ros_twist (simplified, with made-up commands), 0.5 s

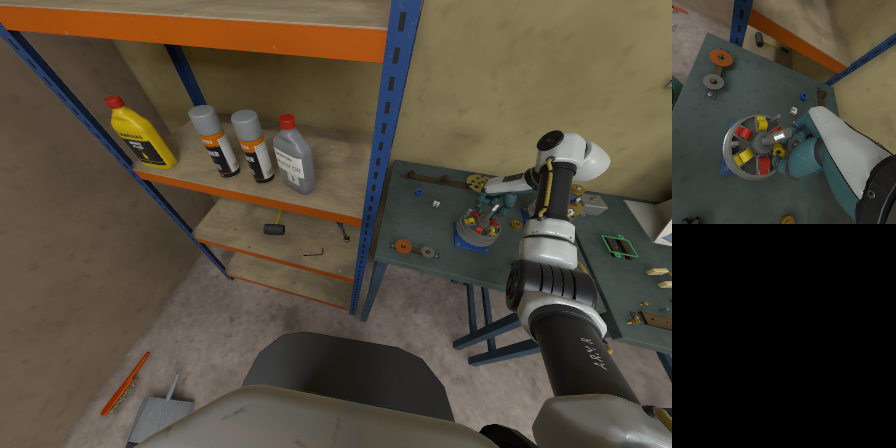R 577 -366 95, -9 -10 -99, 52 84 -14, 11, tips 15 28 124, 15 66 126, 6 43 74, -10 40 66, -21 40 60. Base. Head 9 51. Camera 81 8 604, 60 10 -79, 15 -99 -1

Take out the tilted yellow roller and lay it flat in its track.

twist: {linear: {x: 0.000, y: 0.000, z: -0.011}, angular: {x: 0.00, y: -0.01, z: 0.01}}
gripper: {position: 0.012}
thumb: {thumb_x: -0.001, thumb_y: -0.001, thumb_z: 0.002}
index: {index_x: 0.000, index_y: 0.000, index_z: 0.000}
middle: {middle_x: 0.000, middle_y: 0.000, middle_z: 0.000}
ring: {ring_x: 0.000, ring_y: 0.000, ring_z: 0.000}
little: {little_x: 0.000, little_y: 0.000, little_z: 0.000}
cmd_vel: {linear: {x: 0.000, y: 0.000}, angular: {z: 0.000}}
head: {pan: 0.00, tilt: 0.00}
